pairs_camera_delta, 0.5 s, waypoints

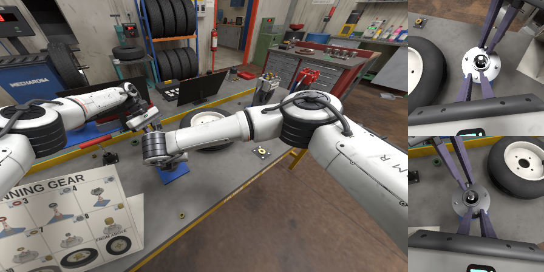R -128 102 554, -8 29 95, 99 -10 12, 22. L -183 45 616, 43 81 40, -52 58 -63, 22. Base. Head 0 43. Camera 1369, 0 -73 -68

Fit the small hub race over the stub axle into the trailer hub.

R: position x=+0 y=+0 z=-1 rotation rx=-0.1 ry=+0.1 rz=+0.1 | L: position x=-1 y=-1 z=-1 rotation rx=+0.0 ry=-0.2 rz=-0.1 | base forward=+0 left=+0 turn_left=+0.0
